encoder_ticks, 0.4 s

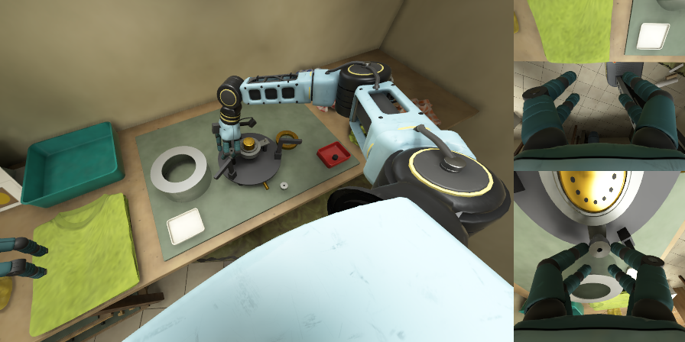R joints 76 46 -92 89 92 -69 -129, 503 -173 131, -3 25 -97, -98 17 7, 28, tips 18 -22 131, 19 22 131, -19 21 131, -19 -21 131. L joints 98 84 -84 132 -79 98 -47, 346 294 313, 0 -3 -100, -11 -99 3, 62, tips 19 39 131, 19 -39 131, -19 -39 131, -19 39 131. Torso joints 780. Base. Head -34 59. Camera 110 -37 665, 43 -29 -86, -56 -83 0
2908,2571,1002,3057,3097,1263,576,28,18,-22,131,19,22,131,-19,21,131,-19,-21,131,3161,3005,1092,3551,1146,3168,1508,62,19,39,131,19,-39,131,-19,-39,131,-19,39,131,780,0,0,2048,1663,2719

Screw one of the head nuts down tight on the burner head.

2903,2563,1010,3040,3116,1244,464,8,18,-6,125,19,-1,122,-19,-2,122,-19,3,121,3161,3005,1092,3551,1146,3168,1508,62,19,39,131,19,-38,131,-19,-38,131,-19,39,131,780,0,0,2048,1663,2719
